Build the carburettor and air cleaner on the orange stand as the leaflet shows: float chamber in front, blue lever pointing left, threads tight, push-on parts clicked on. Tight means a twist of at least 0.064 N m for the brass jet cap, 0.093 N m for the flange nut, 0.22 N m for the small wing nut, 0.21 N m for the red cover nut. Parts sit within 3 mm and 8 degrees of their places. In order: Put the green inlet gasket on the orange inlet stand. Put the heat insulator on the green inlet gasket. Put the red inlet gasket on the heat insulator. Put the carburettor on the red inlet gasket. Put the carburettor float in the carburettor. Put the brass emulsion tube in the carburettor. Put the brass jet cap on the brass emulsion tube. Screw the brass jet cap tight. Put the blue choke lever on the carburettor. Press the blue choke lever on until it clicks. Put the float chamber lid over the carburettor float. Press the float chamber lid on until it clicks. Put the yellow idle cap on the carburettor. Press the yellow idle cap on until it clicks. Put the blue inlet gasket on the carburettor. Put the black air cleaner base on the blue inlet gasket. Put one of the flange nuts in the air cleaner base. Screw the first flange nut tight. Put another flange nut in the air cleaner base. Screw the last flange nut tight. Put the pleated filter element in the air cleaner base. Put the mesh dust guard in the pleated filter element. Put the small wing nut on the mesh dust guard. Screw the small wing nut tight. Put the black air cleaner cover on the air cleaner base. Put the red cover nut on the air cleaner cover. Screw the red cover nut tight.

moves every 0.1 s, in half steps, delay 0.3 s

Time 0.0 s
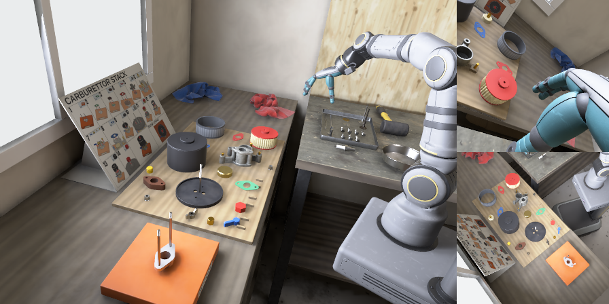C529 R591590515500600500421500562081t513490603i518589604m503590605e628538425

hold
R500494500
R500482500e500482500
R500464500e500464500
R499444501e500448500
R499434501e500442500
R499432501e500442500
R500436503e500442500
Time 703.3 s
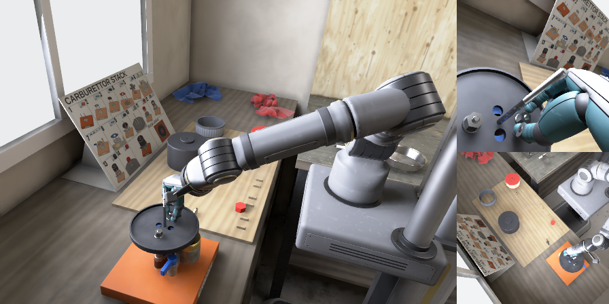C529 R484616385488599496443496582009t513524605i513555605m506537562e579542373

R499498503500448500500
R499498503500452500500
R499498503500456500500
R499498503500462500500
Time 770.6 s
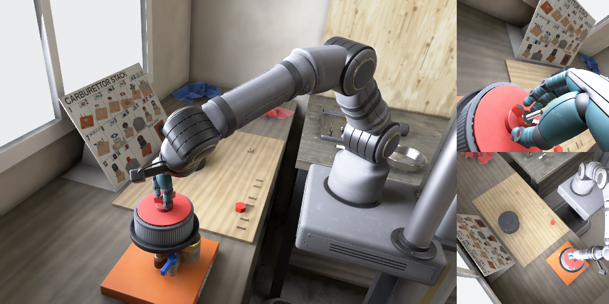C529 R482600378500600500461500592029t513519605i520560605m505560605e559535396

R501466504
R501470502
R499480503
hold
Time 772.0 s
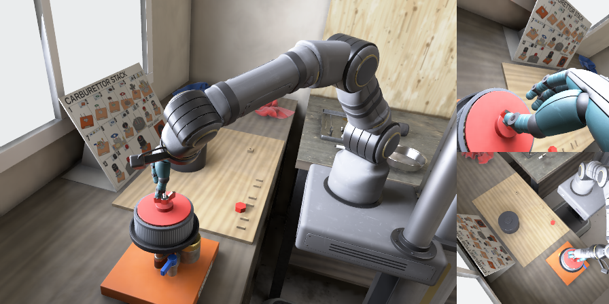C529 R482595378500600500461500592033t537531603i521579604m505574608e560534397

Rt490516488m499508493
Rt494503500i501497502m500493505
Rt495493509i502490509m500451515
Rt490487514i502479515m500417493
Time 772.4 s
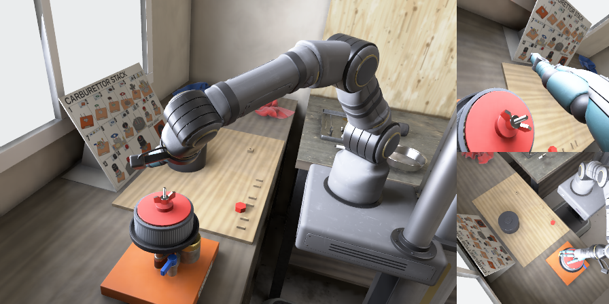C529 R482595378500600500461500592024t552584563i522618584m504623592e560534397

Rt482483513m501424458
Rt483486510i501488507m497459449
Rt488492503i500494503m499490469
Rt495498499i500495503m501499492
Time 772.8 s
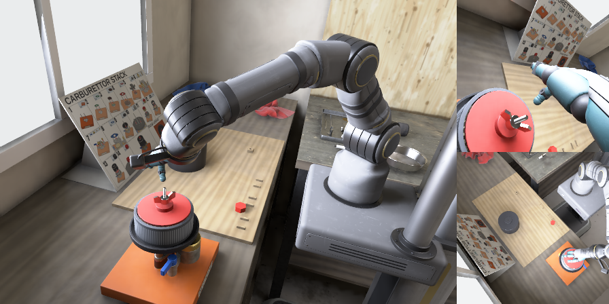C529 R482595378500600500461500592000t543577574i524604595m508556599e560534397

Rt498498500i500496502m501500496
R503496501500498500500t500498500
R507486495503494501500t500498501
R514476486503488501500
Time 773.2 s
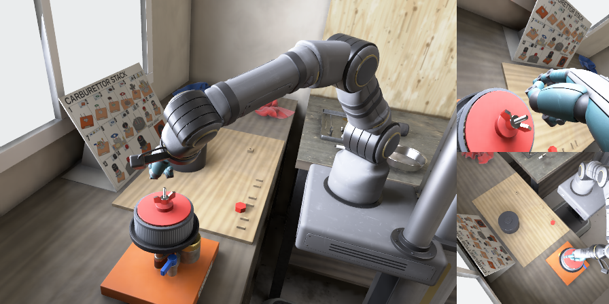C529 R482595378500600500461500592000t528567579i524595601m504533557e560534397

R527472470505480502500
R539474457508476503500
R547482445509472505500
R549490444509472505500
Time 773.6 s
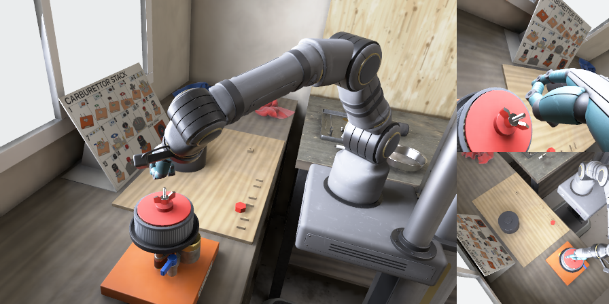C529 R483593377499600501458499591000t528566579i524593602m505534554e561533397

R543504451506474504500
R534518461506478504500
R521540477
R511558489503492501500
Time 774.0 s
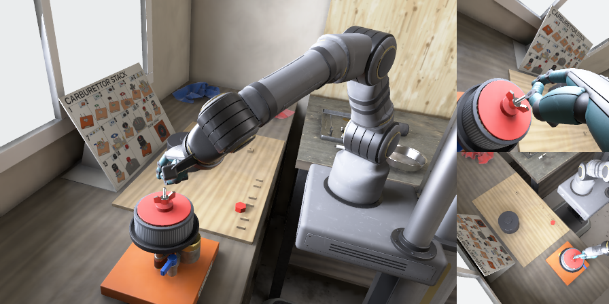C529 R490590369496600505445494583000t528566580i524593602m505534554e566530396

R506562498
R498554501
R493534503
R484518504
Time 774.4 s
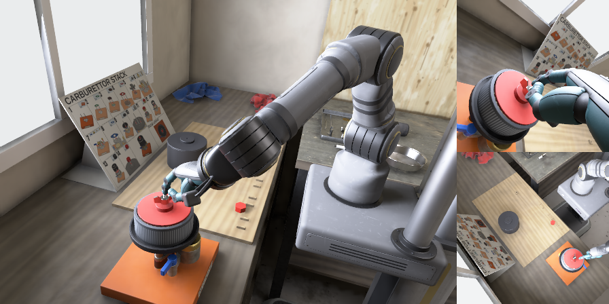C529 R493596364494600507439491579000t528566580i524593602m505534554e568529395

R479504506
R477500511
R477500518
R478500526
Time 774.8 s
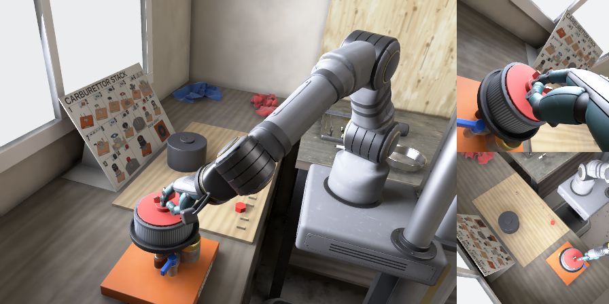C529 R492602364495600507439491579000t528566580i524593602m505534554e567531393

R485498534
R493498542i500501500
R506498543
R517500538
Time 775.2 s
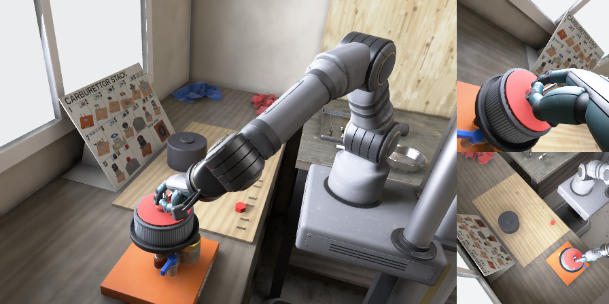C529 R489602366495600507439491578000t528566580i524591602m505534554e565532394

R529500530i499504499
R535500518i499503499
R539500502i499501500
R537500490
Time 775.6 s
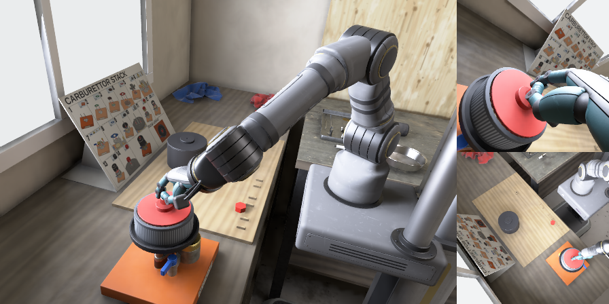C529 R489602372494600507438491578000t528566580i526591602m505534554e567529396

R531498479i498498501
R523498472i497496501
R510498464
R498500462i498494502
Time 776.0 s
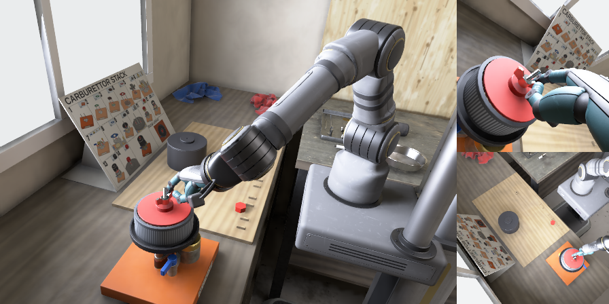C529 R495602373494600507438491578000t528566580i526596601m505534554e570527398

R484500465
R475500473
R466500485i501496501
R461498498i502497501
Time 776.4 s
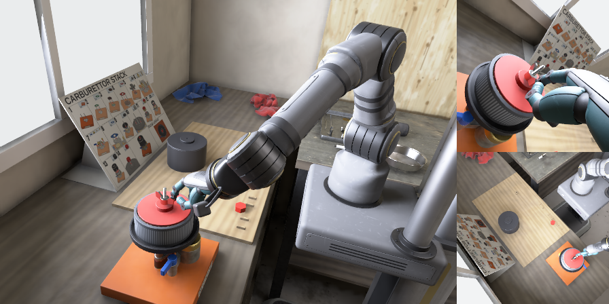C529 R496602367494600507439491579000t528566580i522594601m505534554e570528396

R462500513
R466498524i503501500
R476500533i503503500
R487500539i503504499
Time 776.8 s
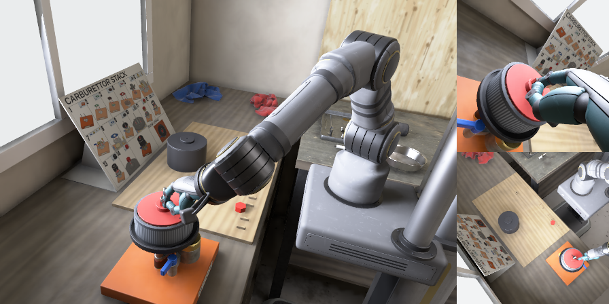C529 R493602365495600507439491579000t528566580i522589603m505534554e567531393

R499500541i502503499
R512500541i501506498
R526498533i500506498
R535498523i500507497
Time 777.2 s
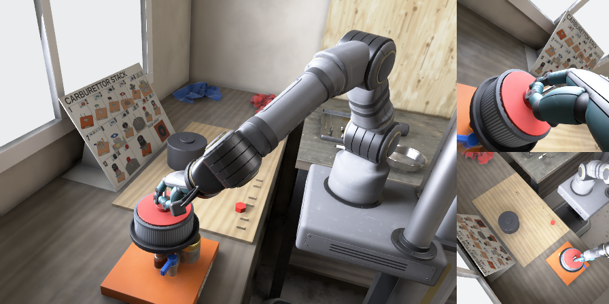C529 R488602369494600507439491579000t528566580i525587604m505534554e565531394

R540498508i498502499
R538500494
R534500482i497498501
R527498475
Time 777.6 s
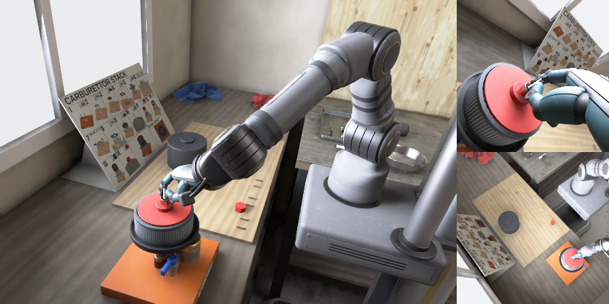C529 R492602373494600507439491578000t528566580i527594601m505534554e568528398

R515498466i497496502
R502500463i497495502
R490500463
R478500470i499494502
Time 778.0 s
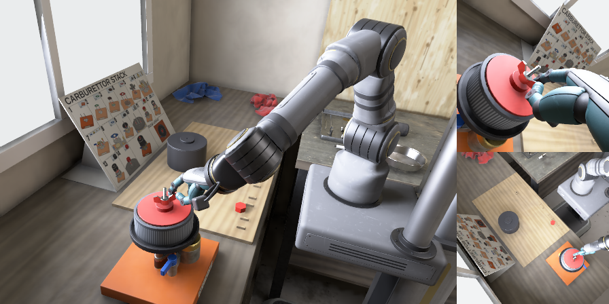C529 R496602371494600507439491578000t528566580i526596600m505534554e570527398

R469500480i500494502
R463500493
R462500506
R464498518
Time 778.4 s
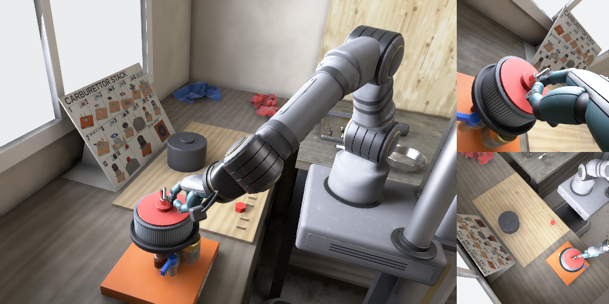C529 R495602366495600507439491579000t528566580i521592602m505534554e569529395

R473500530i502501500
R482500537i503501500
R495500543i503502500
R508500542i504506498
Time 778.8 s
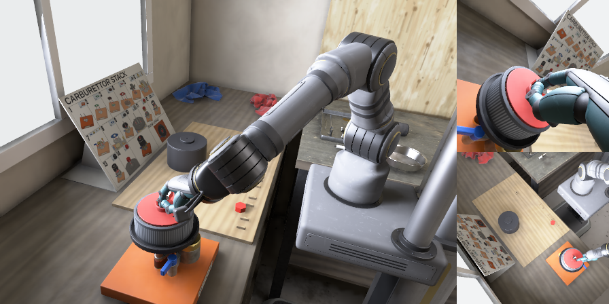C529 R490602366495600507439491579000t528566580i521587604m505534554e566532393

R521500537i503508497
R531500529i501509497
R538498515i498505498
R540498499i497501500
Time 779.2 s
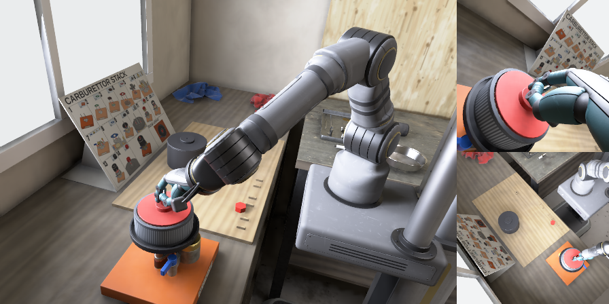C529 R489602371494600507438491578000t528566580i526586604m505534554e566530396

R537498485
R529498476i497497501
R520498469i497496502
R509498462i496495502
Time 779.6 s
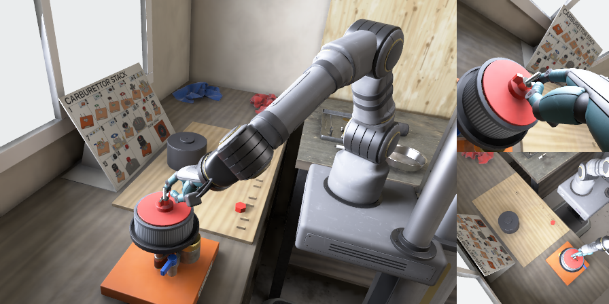C529 R493602373494600507439491578000t528566580i527595601m505534554e569527398

R496500463
R482500466i499494502
R472500477i500494502
R463500489
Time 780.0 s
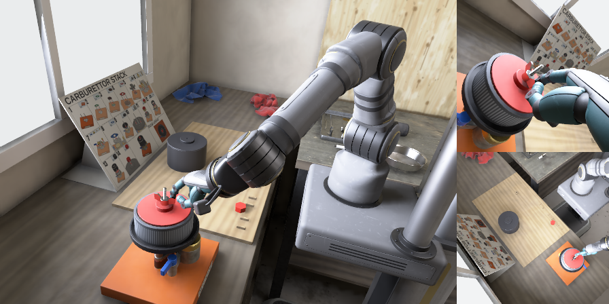C529 R497602369494600507439491579000t528566580i523595601m505534554e570527397

R460500503
R464500512
R474500515i503501500
Ri503503500
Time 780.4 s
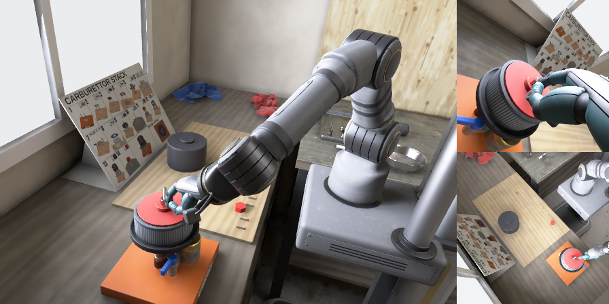C529 R494602365495600507439491579000t528566580i521589603m505534554e567531394

Ri504503499
Ri503502499
Ri503502499
Ri502504499
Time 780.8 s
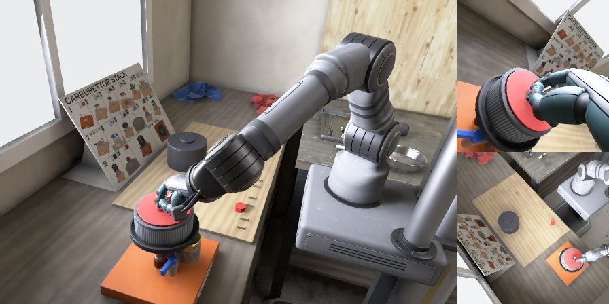C529 R489602366495600507439491579000t528566580i522587604m505534554e565532393

Ri502505498
R497500508i502506498
R496498512i502506498
R494498517i501508497
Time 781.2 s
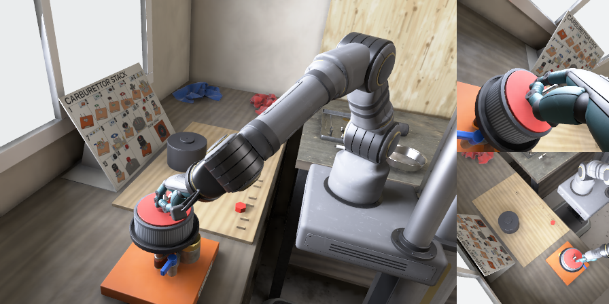C529 R489602366494600507439491579000t528566580i524587604m505534554e565532393

R494498517
R495498519i500507497
R498500518i499507497
R501500519
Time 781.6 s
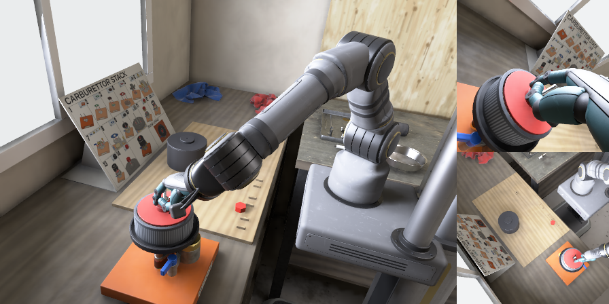C529 R489602367495600507439491579000t528566580i526590603m505534554e565532394

R503500518
R505498519i498503499
R507498517i498502499
R508500516i498501500
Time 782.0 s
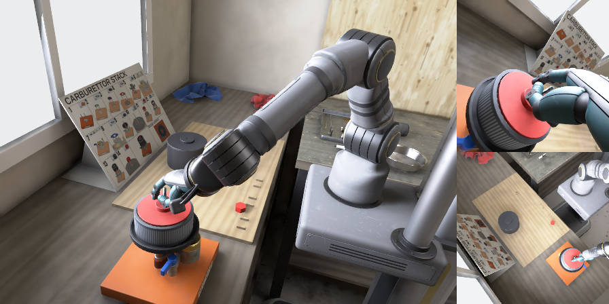C529 R488602370495600507439491578000t528566580i526595601m505534554e565531395

R510500513i498500500
R512500515
R513498512
R514498509i497498501
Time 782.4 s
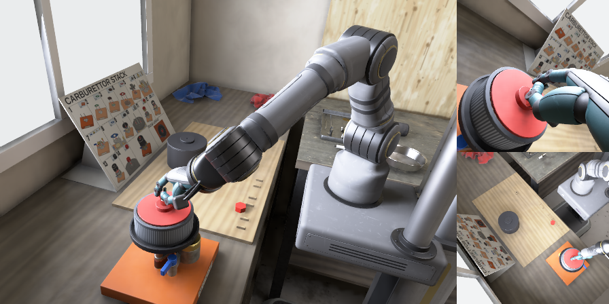C529 R489602372494600507439491578000t528566580i525595601m505534554e567529396

R516500507
R517500504i497497501
R519500503i498497501
R518500502i498496502
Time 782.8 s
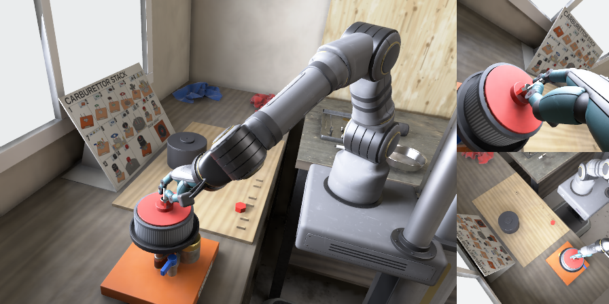C529 R491602373494600507438491578000t528566580i525596601m505534554e568528398

R517500500
R516498496i498496502
R515498494
R514498492
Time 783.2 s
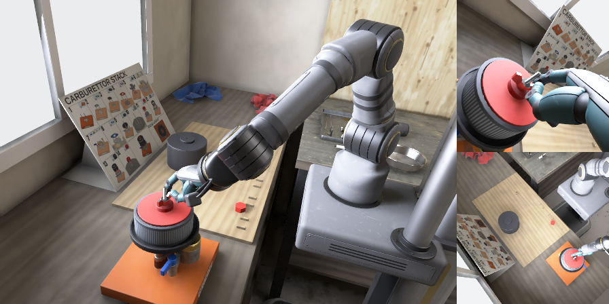C529 R493602374494600507439491578000t528566580i524595601m505534554e569527398

R513500490i499496501
R511500489
R508500486i500495501
R506500487i500495502
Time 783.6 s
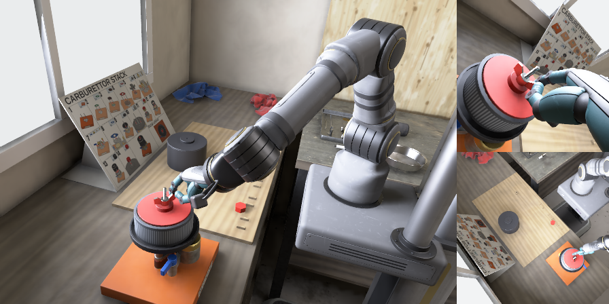C529 R496602373494600507439491579000t528566580i523594601m505534554e570526398

R505498485
R503498486
R500498485i501497501
R497500486
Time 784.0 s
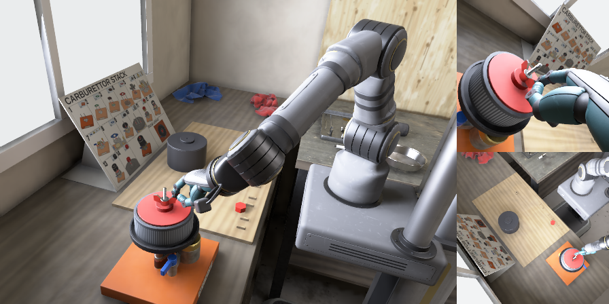C529 R497602371495600507439491579000t528566580i523592602m505534554e571527398

R497500486
R495500487i502498500
R493500488i502499500
R489498489
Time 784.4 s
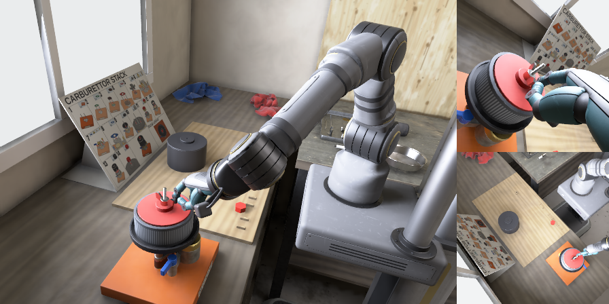C529 R497602368495600507439491579000t528566580i523591603m505534554e570528396

R486498492
R486498492
R487498494
Ri502500500
